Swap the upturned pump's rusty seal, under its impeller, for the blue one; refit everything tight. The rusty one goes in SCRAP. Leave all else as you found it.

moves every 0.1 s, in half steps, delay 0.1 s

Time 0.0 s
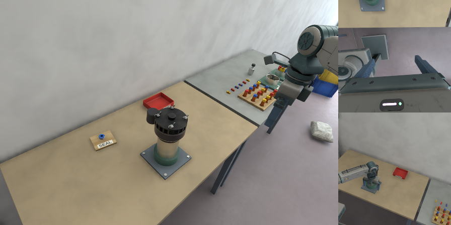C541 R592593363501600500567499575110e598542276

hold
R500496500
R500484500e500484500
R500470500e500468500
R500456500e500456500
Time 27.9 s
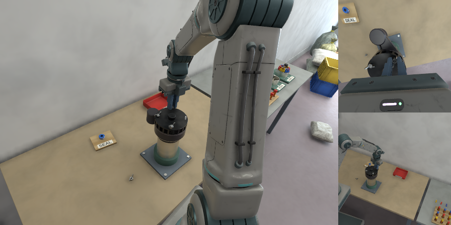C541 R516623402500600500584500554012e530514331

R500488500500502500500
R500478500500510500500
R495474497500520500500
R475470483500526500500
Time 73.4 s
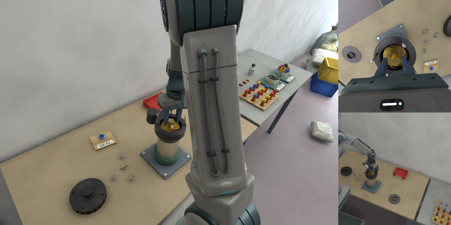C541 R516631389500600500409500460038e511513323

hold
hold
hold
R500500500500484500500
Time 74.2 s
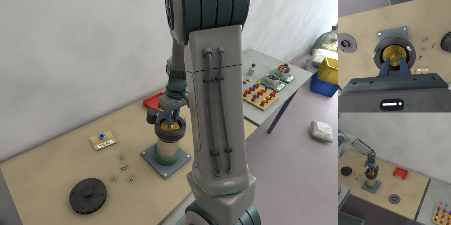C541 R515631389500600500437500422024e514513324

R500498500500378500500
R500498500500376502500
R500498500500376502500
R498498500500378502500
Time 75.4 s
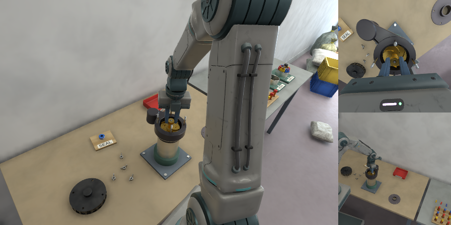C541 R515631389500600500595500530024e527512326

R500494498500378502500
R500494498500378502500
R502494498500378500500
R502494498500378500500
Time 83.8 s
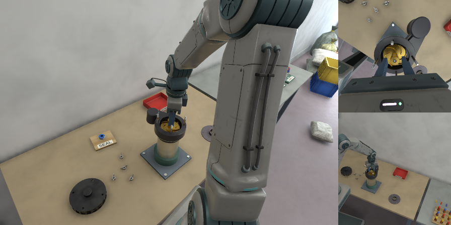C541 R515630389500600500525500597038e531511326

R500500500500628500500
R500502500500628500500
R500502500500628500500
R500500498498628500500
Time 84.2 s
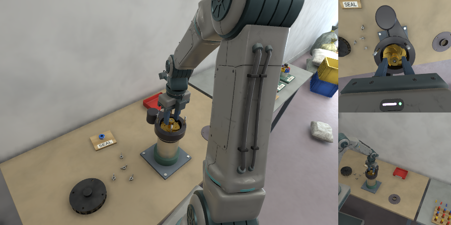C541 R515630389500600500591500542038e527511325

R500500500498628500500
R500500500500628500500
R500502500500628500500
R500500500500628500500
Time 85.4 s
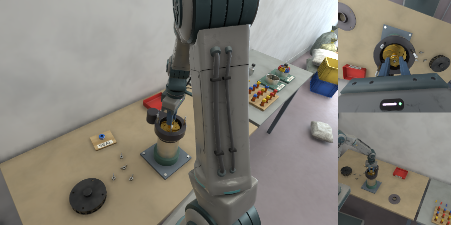C541 R515630389500600500451500413024e515513323

R500500500500496500500
R500500500500460500500
R500498500500412500500
R500498500500380500500
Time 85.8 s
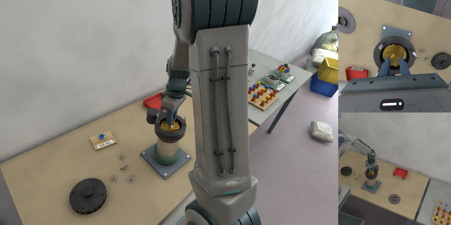C541 R515630389500600500476500403024e516512324

R500498500500372500500e532496504
R500498500502372500500
R500498500502372500500
R500496500502372500500
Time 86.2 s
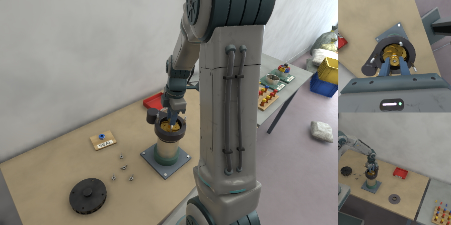C541 R515630389500600500561500421024e522512324

R500496500502372500500
R500496500500372502500
R500496500500372502500
R500496500502372502500
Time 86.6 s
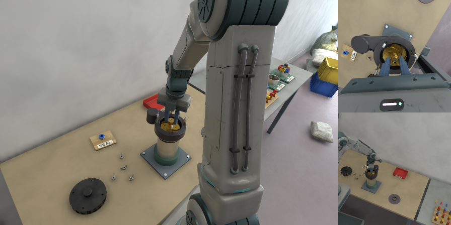C541 R515630389500600500599500486024e526512325

R500494500502372502500
R500494500502372500500
R500494500500372500500
R500494500500372500500
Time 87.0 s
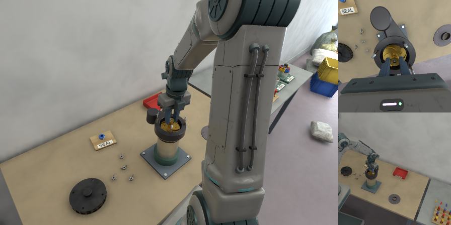C541 R515630389500600500573500569024e530512326

R500494500500372500500
R500494500500372502500
R500492500500372502500
R500492500500372500500e530500502
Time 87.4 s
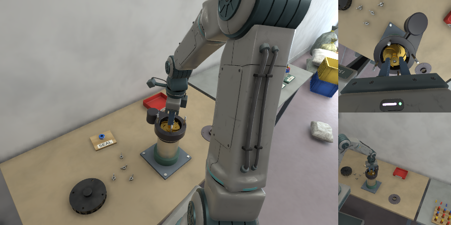C541 R515630389500600500492500600024e534512327

R500492500500372500500
R500492500500372500500
R500492500502374500500
R500492500500412502500
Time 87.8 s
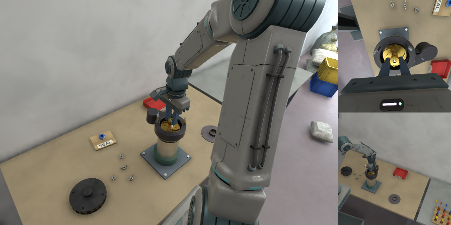C541 R515630389500600500417500556024e539513328

R500492500500460500500
hold
hold
R500492500500500500514
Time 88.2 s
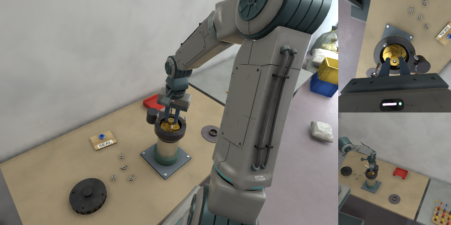C541 R515630389500600500405500531024e540513328

hold
hold
R500500498
R500502498500504500500
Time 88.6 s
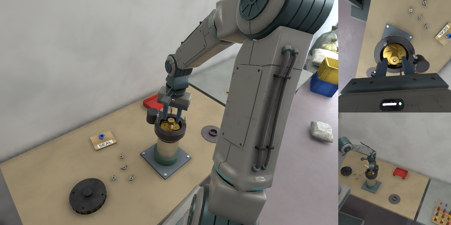C541 R515629389500600500405500531038e540513328

R500500498500540500500
R500500498500588500500
R498500500500620500500
R500502500500628500500
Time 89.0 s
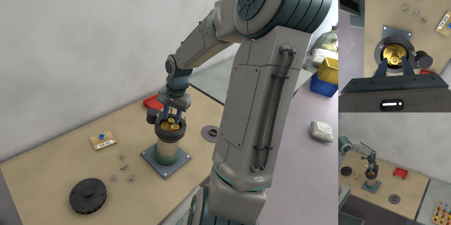C541 R515629389500600500424500565038e537512327

R500502500500628500500
R500502500500628500500
R500500500500628500500
R500500500498628500500
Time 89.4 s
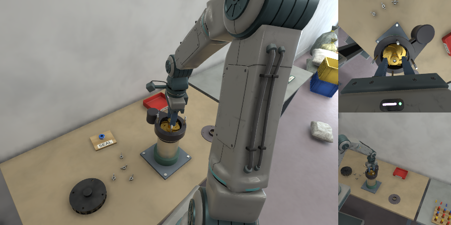C541 R515629389500600500503500600038e533511326

R500500500498628500500
R500500500500628500500
R500500500500628500500
R500500500500628500500
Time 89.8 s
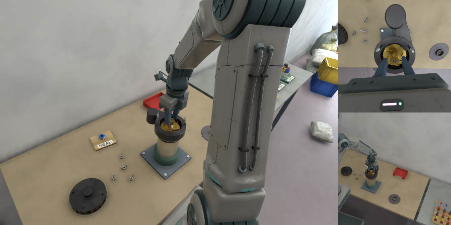C541 R515629389500600501580500561038e528511325

R500502500498628500500
R500502500498628500500
R500500500498628500500
R500500500500628500500
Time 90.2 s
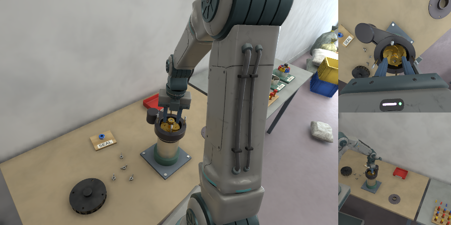C541 R515630389500600500597500476038e524512325

R500500500500628500500
R500502500500628500500e484502497
R500502500498628500500
R500502500498628500500
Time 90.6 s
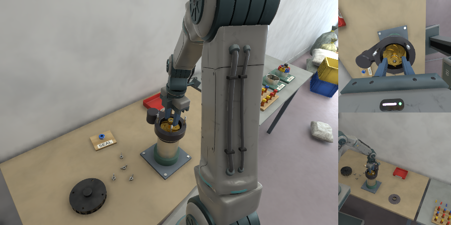C541 R515630389500600500542500409038e520512324

R500500500500628500500
R500500500500624498462
R500500500500588498500
R500500500500540500500
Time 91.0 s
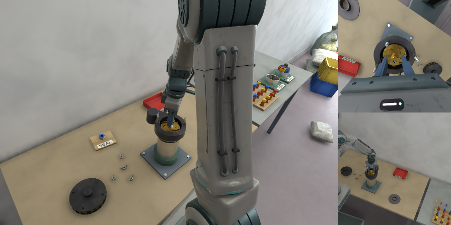C541 R515630389500600500458500409024e515513323

hold
R500500500500496500500
R500500500500458500500
R500500500500412500500
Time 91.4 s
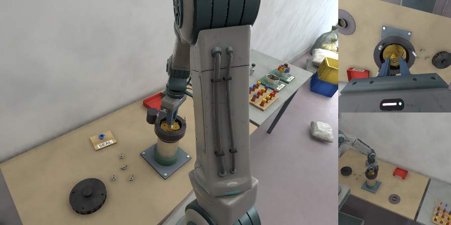C541 R515630389500600500453500412024e516512323

R500498500500382500500
R500498500500372500500
R500498500500372500500
R500498500500372500500
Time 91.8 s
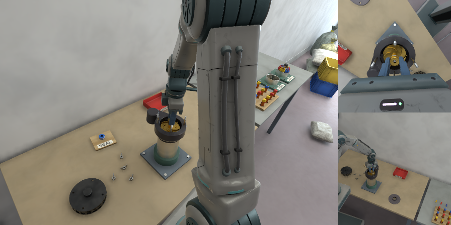C541 R515630389500600500541500409024e520512324

R498498500500372500500
R498496500500372502500
R500496500500372502500
R500496500500372500500
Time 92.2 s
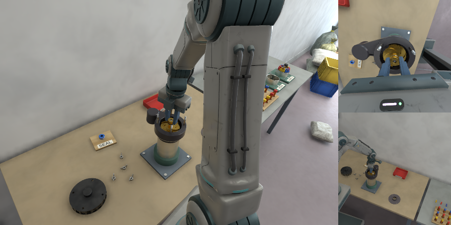C541 R515630389500600500593500464024e524512325

R500496500502372500500e528498504
R500496500502372502500
R500496500500372502500
R500494500500372500500
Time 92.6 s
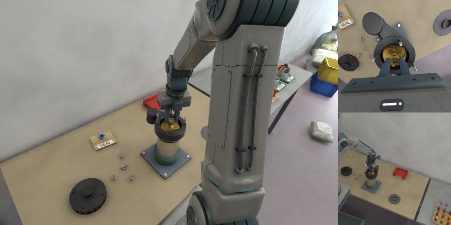C541 R515630389500600500586500551024e529512326

R500494500500372500500
R500494500500372500500
R500494500500372500500
R500494500500372502500
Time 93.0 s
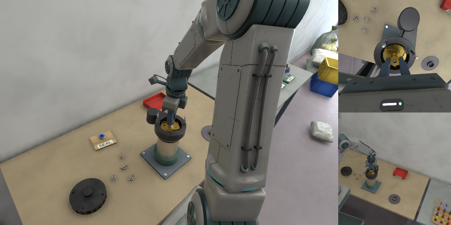C541 R515630389500600500504500600024e533512326

R500492500500372502500
R500492500500370500500
R500492500500372500500
R500492500500374500500
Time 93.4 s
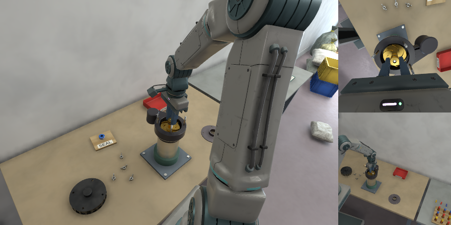C541 R515630389500600500432500573024e537512327

R500492500500412500500
R500492500500460500500
hold
hold
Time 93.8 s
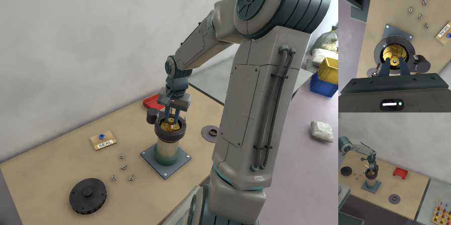C541 R515630389500600500405500531024e540513328

R500492500500500500514
hold
hold
hold
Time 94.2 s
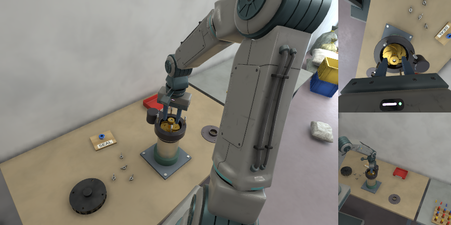C541 R515628389500600500405500531038e539512327

R500502500500504500500
R500502498500540500500
R500500498500588500500
R500500500500618500500
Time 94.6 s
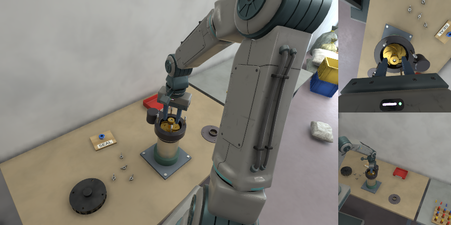C541 R515629389500600500417500556038e538512327

R500502500500626500500
R500502500500628500500
R500500500500628500500
R500500500500628500500
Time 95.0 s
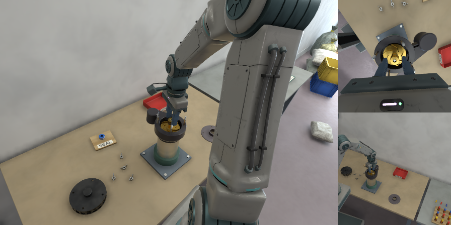C541 R515629389500600500480500598038e533511326

R500500500498628500500
R500500500498628500500
R500500500500628500500e486500497
R500502500500628500500
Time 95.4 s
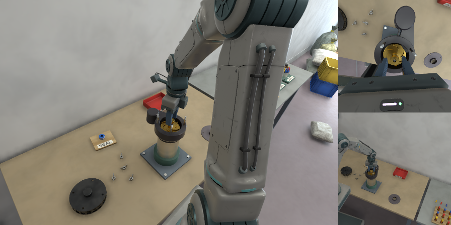C541 R515629389500600500572500569038e529511325

R500502500500628500500
R500500500498628500500
R498500500498628500500
R500500500500628500500
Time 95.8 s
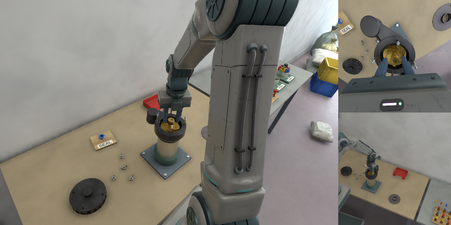C541 R515629389500600500600500498038e525511325

R500502500500628500500
R500500500500628500500
R500500500498628500500
R500500500498628500500
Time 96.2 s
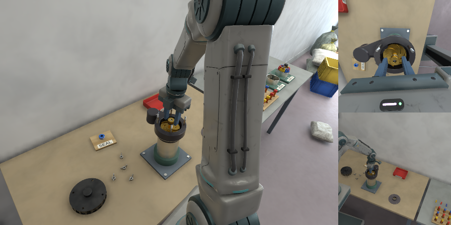C541 R515629389500600500561500421038e521512324

R500502500500628500500
R500502500500628498500
R500502500500626500500
R500500500500612500500
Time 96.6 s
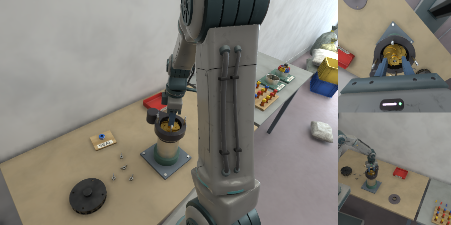C541 R515630389500600500477500403038e516512323

R500500500500590500500e488502498
R500500500500556500500
hold
hold
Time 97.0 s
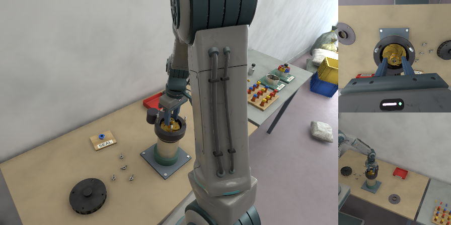C541 R515630389500600500430500429038e514513323

hold
R500500500500500500462
hold
hold
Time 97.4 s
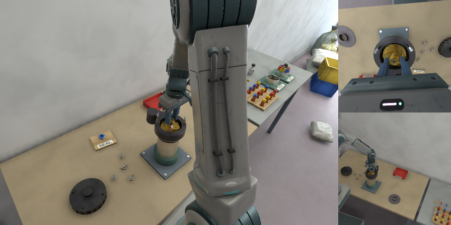C541 R515630389500600500430500429024e514513323

hold
R500498500500480500500
R500498500500436500500
R500498500500396500500
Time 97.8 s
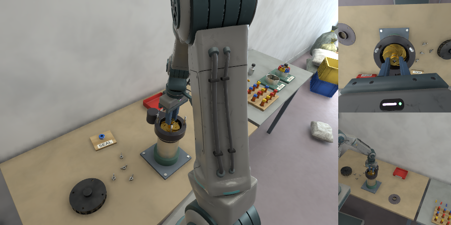C541 R515630389500600500444500417024e515512323

R500498500500378500500
R500498500500374500500
R500498500500374500500
R500496500502374500500
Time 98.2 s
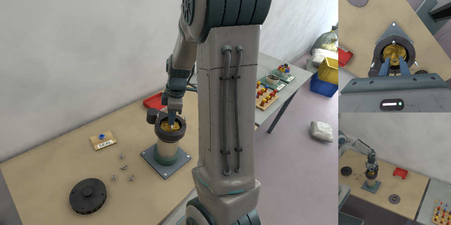C541 R515630389500600500526500403024e520512324

R500496500502374500500
R500496500500374500500
R500496500500374500500
R500496500502374500500
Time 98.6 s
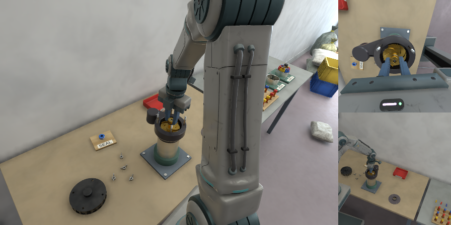C541 R515630389500600500591500458024e524512325

R500496500502374502500
R500494500500374502500
R500494500500376500500
R500494500500374500500
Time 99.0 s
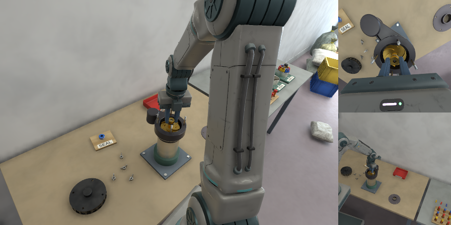C541 R515630389500600500590500543024e527511325

R500494500500374500500e528500504
R500494500500374502500
R500494500500374502500
R500494500500374500500
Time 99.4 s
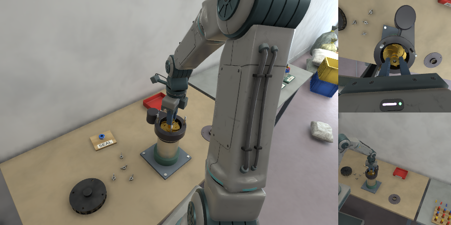C541 R515630389500600500524500597024e533512326

R498492500500374500500
R498492500500374502500
R498492500500374502500
R498492500502374502500
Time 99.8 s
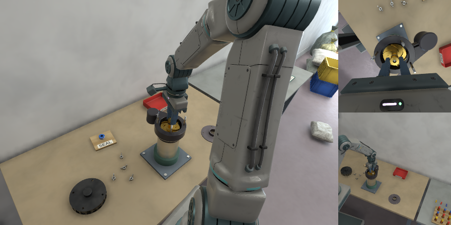C541 R515630389500600500441500581024e537512327

R500492500502374500500
R500492498500374500500
R500492498500374500500
R500490498500394502500
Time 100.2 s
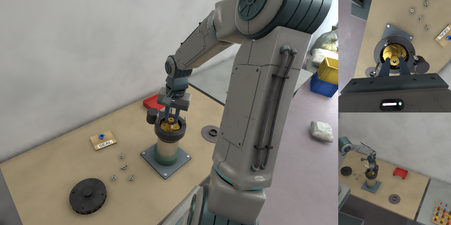C541 R515629389500600500400500506024e541513328

R500492498500438502500
R500500500500478500500
hold
hold
